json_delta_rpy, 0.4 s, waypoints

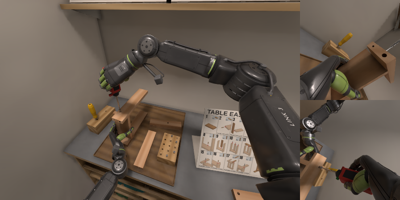R 565 30 369, 63 29 -72, -50 86 -10, 35, tips 11 20 124, 17 70 124, 3 70 124, -13 70 121, -29 69 109. L 579 24 100, 80 -60 2, -60 -80 0, 86, tips 15 5 124, 21 -104 125, 4 -89 127, -13 -93 123, -30 -96 107. Base. Head -13 38. Camera 106 -19 633, 77 -17 -61, -22 -98 0

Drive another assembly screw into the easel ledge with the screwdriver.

{"right": {"position": {"x": 0.8, "y": -1.1, "z": -10.1}, "rotation": {"roll": -0.4, "pitch": 0.6, "yaw": -1.1}, "grip": 0.21, "thumb": {"thumb_x": 14.9, "thumb_y": 59.0, "thumb_z": -36.0}, "index": {"index_x": 3.4, "index_y": -31.6, "index_z": -12.1}, "middle": {"middle_x": 1.4, "middle_y": -15.8, "middle_z": -5.7}, "ring": {"ring_x": 1.1, "ring_y": -7.9, "ring_z": -1.9}, "little": {"little_x": -0.1, "little_y": -2.1, "little_z": 0.0}}, "left": {"position": {"x": 0.1, "y": 0.0, "z": -0.4}, "rotation": {"roll": 0.0, "pitch": 0.1, "yaw": 0.3}, "grip": 0.74, "thumb": {"thumb_x": -0.9, "thumb_y": -53.1, "thumb_z": -3.0}, "index": {"index_x": 0.4, "index_y": 22.5, "index_z": 4.2}, "middle": {"middle_x": 0.5, "middle_y": 12.7, "middle_z": -1.8}, "ring": {"ring_x": 0.2, "ring_y": 7.0, "ring_z": 0.1}, "little": {"little_x": 0.0, "little_y": 6.5, "little_z": 2.8}}}
